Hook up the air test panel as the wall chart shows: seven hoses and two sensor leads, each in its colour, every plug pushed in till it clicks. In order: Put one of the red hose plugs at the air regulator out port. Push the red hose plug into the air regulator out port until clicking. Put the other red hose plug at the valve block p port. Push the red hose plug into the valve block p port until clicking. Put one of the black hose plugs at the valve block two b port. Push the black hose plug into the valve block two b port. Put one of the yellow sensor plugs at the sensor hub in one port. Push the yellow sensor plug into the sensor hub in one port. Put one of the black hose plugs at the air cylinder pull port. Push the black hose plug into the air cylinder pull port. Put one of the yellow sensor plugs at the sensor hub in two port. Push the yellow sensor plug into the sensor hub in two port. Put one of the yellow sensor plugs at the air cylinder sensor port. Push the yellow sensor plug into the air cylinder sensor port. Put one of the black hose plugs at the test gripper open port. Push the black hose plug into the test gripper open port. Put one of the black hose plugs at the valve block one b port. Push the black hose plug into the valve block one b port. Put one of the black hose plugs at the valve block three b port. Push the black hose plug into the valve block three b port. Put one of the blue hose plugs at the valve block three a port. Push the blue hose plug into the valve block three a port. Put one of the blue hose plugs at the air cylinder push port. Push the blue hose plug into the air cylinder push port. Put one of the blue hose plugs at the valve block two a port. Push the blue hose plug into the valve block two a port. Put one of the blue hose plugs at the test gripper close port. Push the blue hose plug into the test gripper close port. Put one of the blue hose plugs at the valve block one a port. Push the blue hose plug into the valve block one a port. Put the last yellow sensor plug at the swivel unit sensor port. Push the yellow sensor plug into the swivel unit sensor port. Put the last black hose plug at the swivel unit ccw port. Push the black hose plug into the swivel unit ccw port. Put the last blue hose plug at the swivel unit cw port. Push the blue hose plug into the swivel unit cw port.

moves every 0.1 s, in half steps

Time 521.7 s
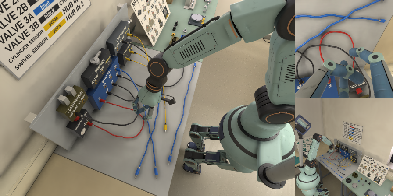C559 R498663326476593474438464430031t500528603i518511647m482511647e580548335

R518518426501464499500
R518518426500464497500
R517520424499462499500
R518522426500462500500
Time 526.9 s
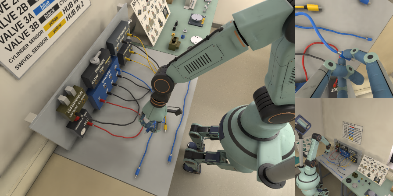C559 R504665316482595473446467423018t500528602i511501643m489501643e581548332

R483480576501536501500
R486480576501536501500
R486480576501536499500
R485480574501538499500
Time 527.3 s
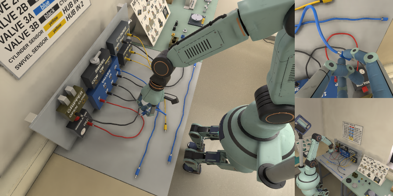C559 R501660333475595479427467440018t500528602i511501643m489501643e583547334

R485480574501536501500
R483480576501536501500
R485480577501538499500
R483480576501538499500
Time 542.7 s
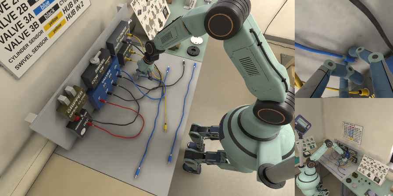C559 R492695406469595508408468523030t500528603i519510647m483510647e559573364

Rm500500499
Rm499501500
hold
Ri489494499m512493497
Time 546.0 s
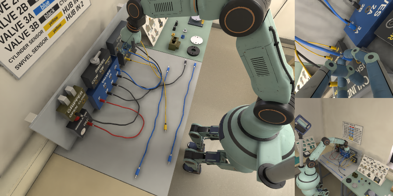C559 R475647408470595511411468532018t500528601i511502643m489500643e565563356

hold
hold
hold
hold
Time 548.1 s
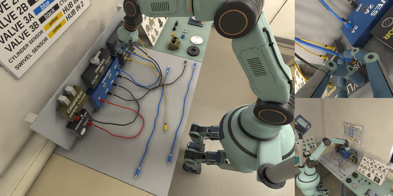C559 R472647409469595509409468527018t500528601i511502643m489500642e562566358

R491500505503500509500
R493500504504500510500
R497500503504500510500
R501500499503500509500
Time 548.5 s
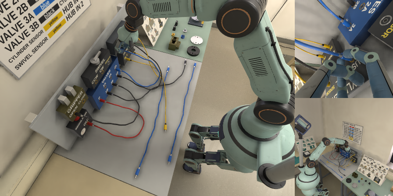C559 R471647409463592511411462526018t500528601i511501642m489499642e564565357

R504500499501500507500
R504500499
hold
hold
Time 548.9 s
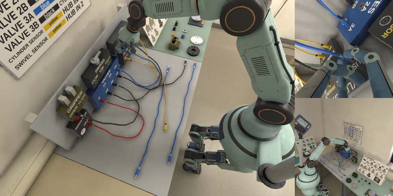C559 R471647409460591512413459526018t500528601i511502643m489500642e565563356

Ri488500494m511500494
Rt500500501i508505499m492505499
hold
Rt500500501i509504498m491505498
Rt500500501i508505502m493506502
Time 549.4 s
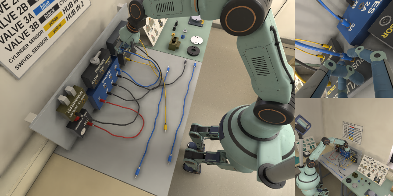C559 R471647409460591512413459526028t500529602i518506641m482504641e565563356

Ri501503504m499504504
Ri496502503m504502503
Rt500500499i496501503m504501503
Rt500500498i497500502
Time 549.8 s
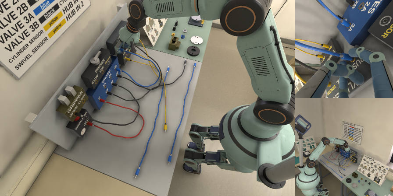C559 R471647409460591512413459526029t500528602i518510645m483509645e565563356

Rm501501502
hold
Rt500500501
R501500499
R510502496500506500500t500500502
R519504494500512500500
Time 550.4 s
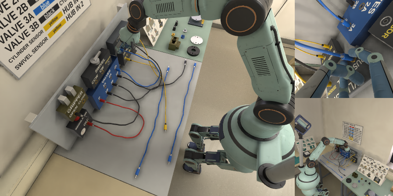C559 R472647409461591512413459527029t500529602i517509646m483510647e566562356

R519504494
R513502496
hold
hold
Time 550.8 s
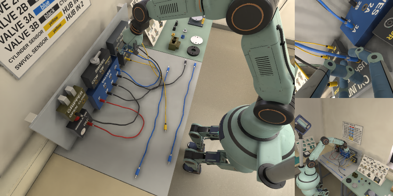C559 R475648408461591514414459531029t500529603i517509646m483509647e568560355

hold
hold
Ri491495501m508495500
Ri490495500m510494500
Ri490495499m510494499
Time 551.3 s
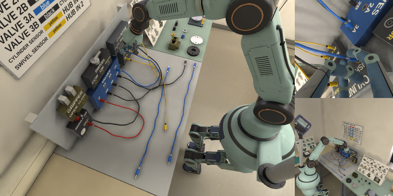C559 R475648408461591514414459531021t500529603i512506648m488506647e568560355

Ri492496497
Ri488494495m510496496
R501502499m513494493
Rt500500499m517493490
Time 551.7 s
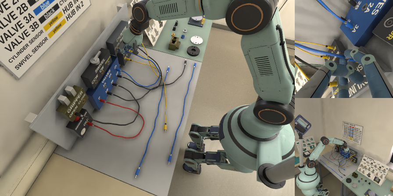C559 R475648408461591514414459531017t500528603i509504648m490504648e568561355

Rt500500498m520493488
Rm520494488
Ri489496494m521495488
hold
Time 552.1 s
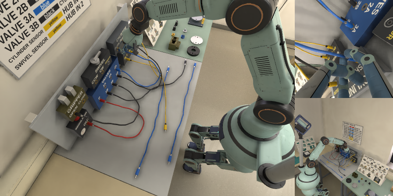C559 R475648408461591514414459531016t500529601i510503648m492504647e568561355

hold
R497500500
R491500503
R486498505
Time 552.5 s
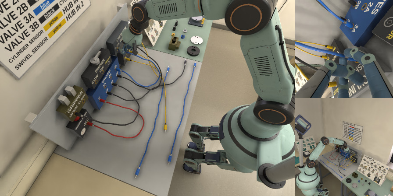C559 R474648408461591514414459531015t500528601i511501647m493502646e567561355

R483498508
R480500508
R480500508m500508501
R480500508m500515502
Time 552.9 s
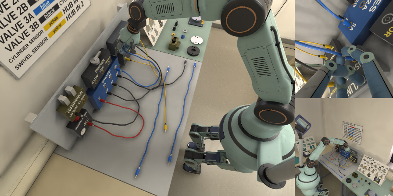C559 R472648409462591513414459531018t500529601i512494646m494494644e565563356

R480500508t500500501m498519504
R481500506m498519504
R484500507t500500501m499519504
Rt500500501m500518505
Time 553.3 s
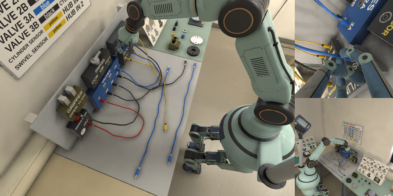C559 R471647410462592513414460531018t500529602i509494644m489496644e564564357

hold
R496500504
R503500500
R513502496
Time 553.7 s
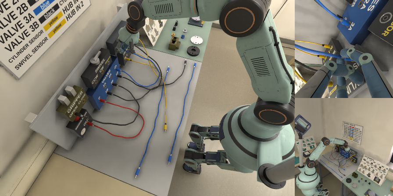C559 R471647409462591513414459531017t500529602i508496645m489499646e565563356

R520500495501500501500
R516500496t500499499m509501497
Rm514496494
hold
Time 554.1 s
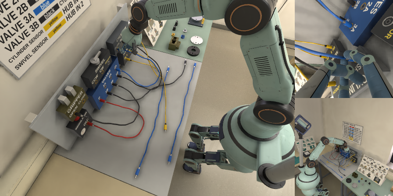C559 R474648408461591514414458531017t500528601i508504647m489507648e567561355

Rt500500501
Ri506504500m500503499
Ri508505500m495506499
Ri508506499m492507499
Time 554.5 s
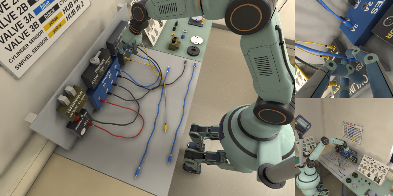C559 R474648408461591514414459531023t500528603i514507647m488510647e567561355

Rt500500498i509506499m490506500
Ri505503500m495500500
Ri502501501m499498500
Ri499500501m501497500
Rt500500501
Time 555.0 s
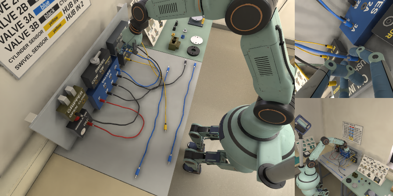C559 R474647408461591514414459531032t500528600i519511647m482512647e567561355

Rm500499499
Rt500500501
Rt500500501
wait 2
R510480496
R523460492500502500500
